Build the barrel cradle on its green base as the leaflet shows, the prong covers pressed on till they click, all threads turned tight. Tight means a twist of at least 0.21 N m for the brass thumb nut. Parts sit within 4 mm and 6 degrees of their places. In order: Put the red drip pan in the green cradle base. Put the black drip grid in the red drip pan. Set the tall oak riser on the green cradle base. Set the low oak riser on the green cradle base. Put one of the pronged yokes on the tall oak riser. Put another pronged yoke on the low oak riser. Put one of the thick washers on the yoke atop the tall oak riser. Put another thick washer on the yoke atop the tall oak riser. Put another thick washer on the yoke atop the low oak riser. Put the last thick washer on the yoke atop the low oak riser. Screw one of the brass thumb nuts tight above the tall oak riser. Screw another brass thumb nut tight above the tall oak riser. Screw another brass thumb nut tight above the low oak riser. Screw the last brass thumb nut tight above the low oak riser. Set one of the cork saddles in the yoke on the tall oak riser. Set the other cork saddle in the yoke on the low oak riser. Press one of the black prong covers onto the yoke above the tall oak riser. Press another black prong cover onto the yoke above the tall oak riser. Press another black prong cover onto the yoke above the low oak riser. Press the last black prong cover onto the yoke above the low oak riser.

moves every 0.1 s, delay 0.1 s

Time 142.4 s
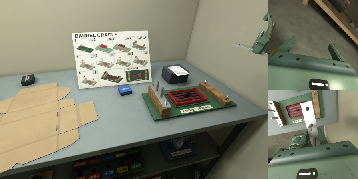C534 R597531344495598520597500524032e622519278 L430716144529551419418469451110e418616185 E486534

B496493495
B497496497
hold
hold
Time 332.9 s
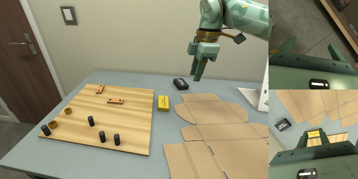C534 R557557352499600500485500401039e597524302 L431717144530551419418470451110e416617183 E486534

B496564576
B497561573
B498556568
B498551561
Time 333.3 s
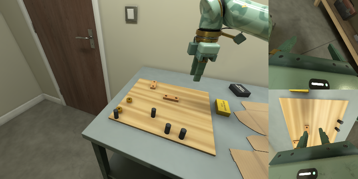C534 R557557352500600500485500401039e598524302 L431717144530551419418470451110e417617184 E486534

B498545553
B499537545
B500530536
B500522526
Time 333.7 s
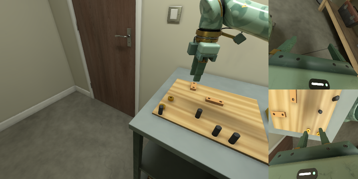C534 R557557352500600500485500401039e602524301 L431717144530551419418470451110e419617186 E486534

B500513516
hold
hold
hold
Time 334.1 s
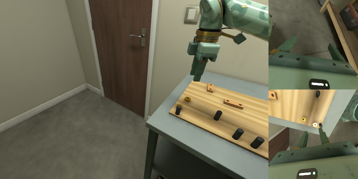C534 R557557352500600500485500401039e604524300 L431717144530551419418470451110e420617187 E486534

hold
hold
hold
R504500507
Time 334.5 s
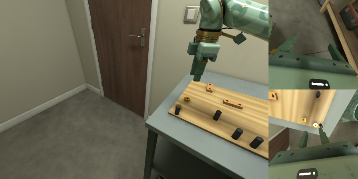C534 R557557352499600500485500401039e604524300 L431717144529551419418470451110e419617187 E486534

R507501514
R511505524
R514512529500498500500
R512526524
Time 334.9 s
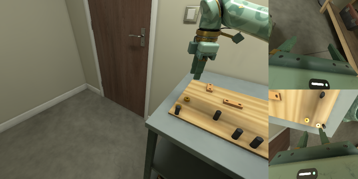C534 R560559359499600500485500401039e600524303 L431717144529551419418470451110e419617187 E486534

R508539516
R504546507501499500500
R501543502
R500532500
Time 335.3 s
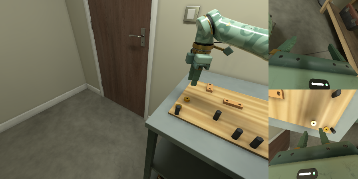C534 R563575365499600500487500401039e601533304 L431717144530551419418470451110e419617187 E486534

R500519499
R500509499
hold
hold
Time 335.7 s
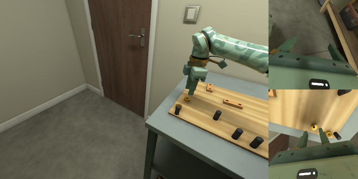C534 R563583365499600501487500401039e602536304 L430717144529551419418470451110e419617187 E486534

hold
hold
R500504499500501500500
R500510498
R501517498
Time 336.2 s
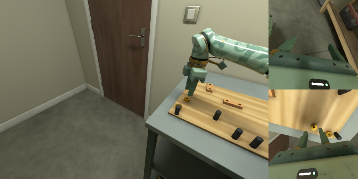C534 R563585365499600501486500401039e603538304 L431717144529551419418470451110e419617187 E486534

R501521498
R500521499
R500518499
R500512499
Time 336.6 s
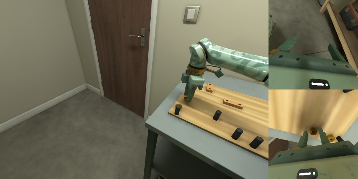C534 R563594365499600501486500401039e603542304 L431717144530551419418470451110e419617187 E486534

R500507499
hold
hold
hold
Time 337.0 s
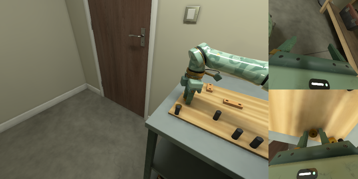C534 R563595364499600501486500401039e604543304 L431717144529551419418470451110e419617187 E486534

R500499500500500500462
hold
hold
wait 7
R500495499
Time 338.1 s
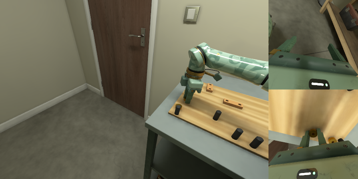C534 R563595365499600501486500401027e603543304 L431717144529551419418470451110e419617187 E486534

R500486499500501500500
R501470500
R501453500500501500500
R500440499
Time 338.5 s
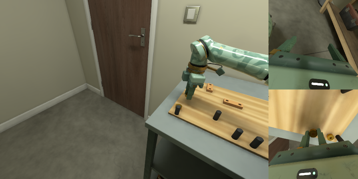C534 R563584365499600501485500401027e603537304 L430717144529551419418470451110e419617187 E486534

R500435499500499500500
R504441498500494500500
R510452496500488499500
R517466494500480499500
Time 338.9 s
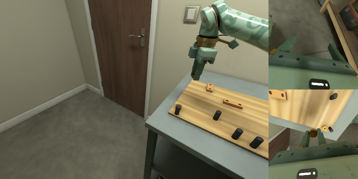C534 R565560364499600501494501400027e600524303 L431717144530551419418470451110e419617187 E486534

R523481492500472500500
R529492490499466500500
R531498489499462500500
R532499489500460500500
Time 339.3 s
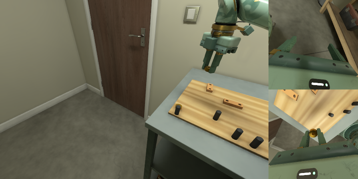C534 R576554360499600500540501408027e606520297 L431717144530551419418470451110e419617187 E486534

R532499489500460500500
R532499489500460500500
R532499489500461500500
R532499489500461500500
